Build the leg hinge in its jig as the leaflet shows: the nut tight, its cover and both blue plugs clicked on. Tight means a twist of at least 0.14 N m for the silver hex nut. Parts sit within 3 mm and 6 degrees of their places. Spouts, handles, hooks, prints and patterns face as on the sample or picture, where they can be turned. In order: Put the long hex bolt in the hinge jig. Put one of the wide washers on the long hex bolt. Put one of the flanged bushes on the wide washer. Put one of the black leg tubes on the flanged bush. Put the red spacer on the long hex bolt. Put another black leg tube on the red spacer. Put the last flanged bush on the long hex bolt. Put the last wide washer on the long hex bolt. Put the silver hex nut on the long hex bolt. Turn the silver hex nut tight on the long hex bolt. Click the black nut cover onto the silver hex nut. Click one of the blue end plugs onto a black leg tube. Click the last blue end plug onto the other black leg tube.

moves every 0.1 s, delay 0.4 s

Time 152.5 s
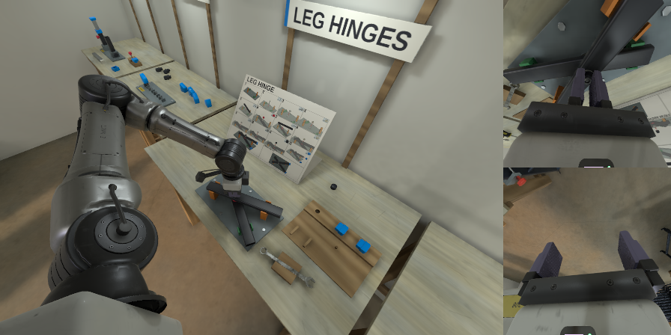C549 R565599161500600500537500407094e539563084 L485645349500600500507500600013e412565360 E568549

L500500500500476500500
L500500500500452500500
L500500500500441500500
L500500500500441500500
L500500500500441500500
L500500500500440500500e498502500
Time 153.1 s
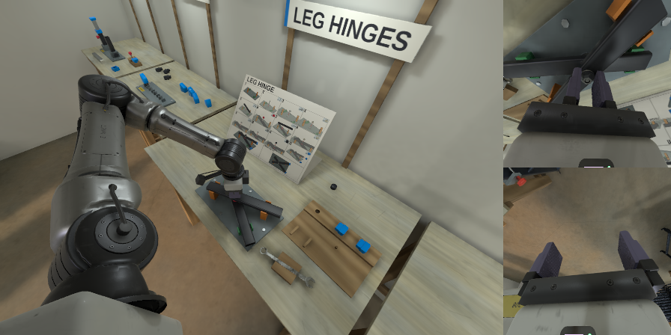C549 R565599161500600500537500407094e539563084 L485645349500600500484500599021e412565360 E568549

L500500500500440500500
L501500500500441500500
L500500500500441500500
L500500500500441500500
L500500500500440500500
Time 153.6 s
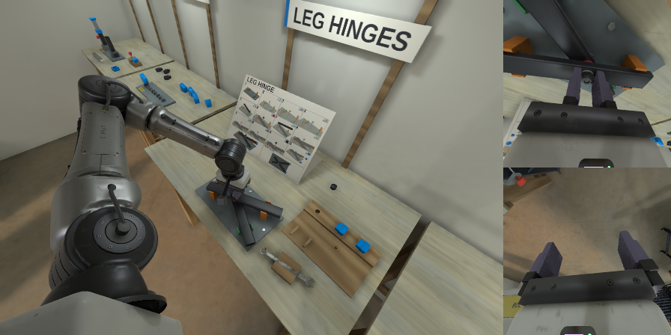C549 R565599161500600500537500407094e539563084 L485646349500600500406500533021e412566360 E568549

L500500500500441500500
L500500500500441500500e498504499
L500500500500441500500
L500500500500440500500
L500499500500440500500
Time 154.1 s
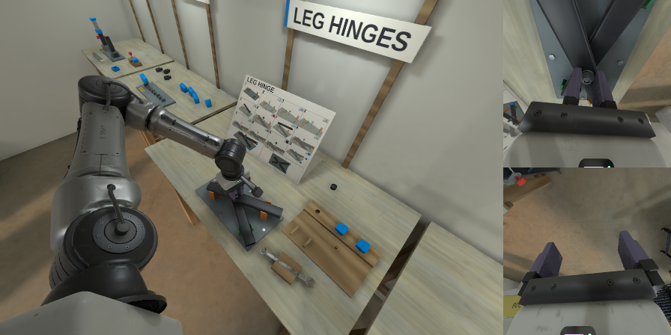C549 R565599161500600500537500407094e539563084 L485646349500600500427500432021e412566360 E568549

L500500500500441500500
L500500500500441500500
L500500500500441500500
L500500500499440500500
L500500500499441500500
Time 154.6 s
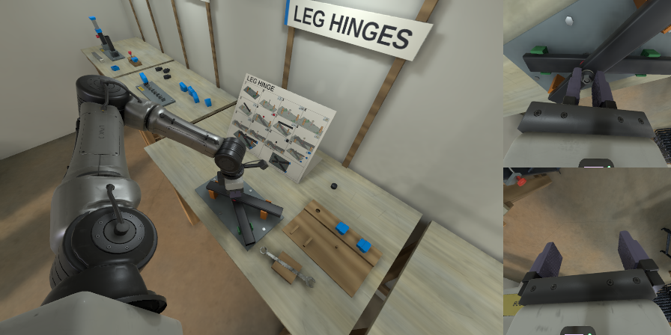C549 R565598161500600500537500407094e539562084 L485644349500600500526500403021e411565360 E568549

L500500500500441500500
L500500500500440500500
L500500500500444500479
L500500500500462500500
L500500500500483500500
